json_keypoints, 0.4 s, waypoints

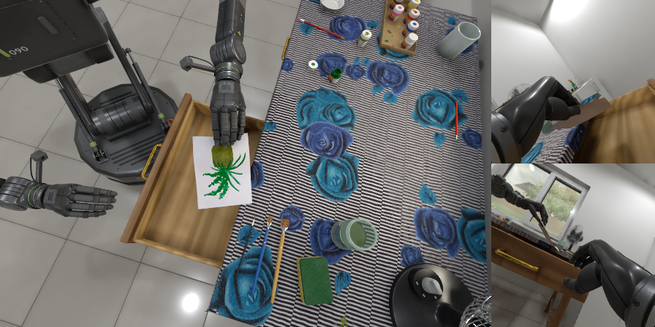R 467 -36 702, 41 75 -51, 38 37 85, 32, tips 15 23 125, 21 70 125, 4 70 125, -12 71 122, -28 73 109. L 505 272 822, 69 -37 -62, -55 30 -78, 0, tips 15 -39 126, 21 -50 125, 4 -49 126, -12 -47 122, -28 -49 110. Camera 713 187 1340, -24 21 -95, 48 88 7
{"right": {"points": [417.4, -126.0, 763.5, 456.8, -45.3, 679.7, 476.4, -25.8, 724.0], "thumb": [14.7, 23.2, 124.7], "index": [20.6, 70.4, 125.3], "middle": [3.8, 70.5, 125.2], "ring": [-12.3, 70.9, 121.6], "little": [-27.8, 72.7, 109.4]}, "left": {"points": [422.7, 316.5, 897.4, 499.8, 275.1, 814.7, 510.7, 269.0, 830.3], "thumb": [14.9, -38.9, 126.1], "index": [21.3, -50.1, 125.5], "middle": [3.6, -48.7, 126.1], "ring": [-12.5, -46.8, 121.9], "little": [-27.6, -48.8, 109.6]}}

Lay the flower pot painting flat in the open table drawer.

{"right": {"points": [417.8, -126.7, 764.1, 457.0, -45.9, 680.4, 476.6, -26.5, 724.3], "thumb": [14.6, 23.3, 124.7], "index": [20.7, 70.5, 125.3], "middle": [3.8, 70.6, 125.2], "ring": [-12.0, 70.6, 121.8], "little": [-27.8, 72.9, 109.4]}, "left": {"points": [451.4, 293.6, 900.4, 512.2, 233.9, 815.3, 521.4, 224.9, 830.6], "thumb": [15.1, -46.1, 123.8], "index": [21.2, -49.6, 125.0], "middle": [3.9, -47.3, 125.6], "ring": [-12.5, -46.7, 121.9], "little": [-27.5, -48.8, 109.6]}}
